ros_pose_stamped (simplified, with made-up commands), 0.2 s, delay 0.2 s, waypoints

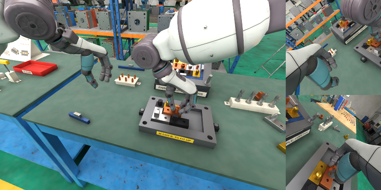R 666 0 69, -2 -1 -100, 8 -100 1, 9, tips 21 41 153, 34 69 154, 8 70 154. L 615 298 173, 0 -1 -100, -98 18 0, 28, tips 21 -34 153, 34 -83 154, 9 -82 154. Base. Camera 260 25 425, 76 23 -61, 29 -96 0
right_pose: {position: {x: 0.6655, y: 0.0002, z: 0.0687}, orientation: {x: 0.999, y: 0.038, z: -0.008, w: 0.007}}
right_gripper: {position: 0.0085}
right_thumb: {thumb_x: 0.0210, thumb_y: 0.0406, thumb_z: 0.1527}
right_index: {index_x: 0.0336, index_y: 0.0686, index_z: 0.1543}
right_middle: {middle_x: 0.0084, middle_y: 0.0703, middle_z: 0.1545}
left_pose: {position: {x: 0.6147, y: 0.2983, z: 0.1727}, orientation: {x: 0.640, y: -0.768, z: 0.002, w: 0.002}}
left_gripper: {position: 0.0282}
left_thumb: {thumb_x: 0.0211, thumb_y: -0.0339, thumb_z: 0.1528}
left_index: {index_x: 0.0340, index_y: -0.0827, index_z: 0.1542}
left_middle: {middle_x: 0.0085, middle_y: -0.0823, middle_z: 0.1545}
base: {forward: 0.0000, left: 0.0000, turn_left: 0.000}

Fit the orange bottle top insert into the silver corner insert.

right_pose: {position: {x: 0.6650, y: 0.0021, z: 0.0607}, orientation: {x: 0.999, y: 0.037, z: -0.010, w: 0.007}}
right_gripper: {position: 0.0000}
right_thumb: {thumb_x: 0.0217, thumb_y: 0.0663, thumb_z: 0.1435}
right_index: {index_x: 0.0311, index_y: 0.0571, index_z: 0.1496}
right_middle: {middle_x: 0.0080, middle_y: 0.0584, middle_z: 0.1487}
left_pose: {position: {x: 0.6150, y: 0.2984, z: 0.1720}, orientation: {x: 0.640, y: -0.768, z: 0.002, w: 0.002}}
left_gripper: {position: 0.0288}
left_thumb: {thumb_x: 0.0210, thumb_y: -0.0341, thumb_z: 0.1528}
left_index: {index_x: 0.0338, index_y: -0.0836, index_z: 0.1545}
left_middle: {middle_x: 0.0084, middle_y: -0.0826, middle_z: 0.1544}
base: {forward: 0.0004, left: 0.0000, turn_left: 0.000}
